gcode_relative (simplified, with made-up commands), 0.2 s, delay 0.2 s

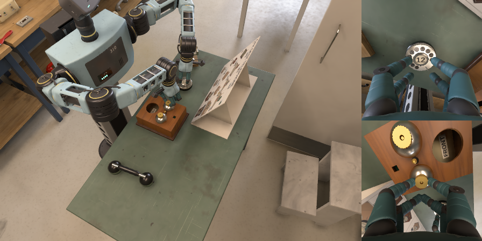R 353 105 972, 0 0 -100, -99 17 0, 17, tips 18 -17 129, 19 16 130, -19 4 126, -19 -5 126. L 292 277 930, -10 -8 -99, 58 -81 1, 34, tips 18 25 131, 19 -25 131, -19 -25 131, -19 25 131. Base. Camera 877 -399 1953, -36 39 -85, 78 62 -5

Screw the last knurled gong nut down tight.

T1 G91 G1 X0.0 Y0.0 Z0.0 A0.0 B0.0 C0.0 S2.2
